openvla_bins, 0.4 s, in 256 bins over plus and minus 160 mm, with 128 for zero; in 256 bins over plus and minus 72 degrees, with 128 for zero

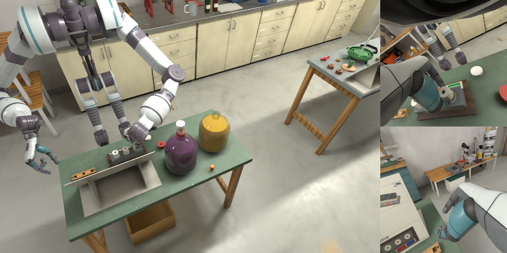R -710 204 1190, 62 66 42, -30 70 -65, 24, tips 21 27 153, 22 89 155, 8 54 93. L -326 105 1369, -3 67 74, 68 56 -48, 14, tips 23 -34 153, 23 -81 155, 9 -55 79. Base. Camera 1185, 1 -68 -74

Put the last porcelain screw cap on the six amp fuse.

128 128 128 128 128 128 52 128 128 128 128 128 128 128 128 128 128 128 128 128 133 133 1 128 128 128 129 129 127 128 127 128 128 128 128
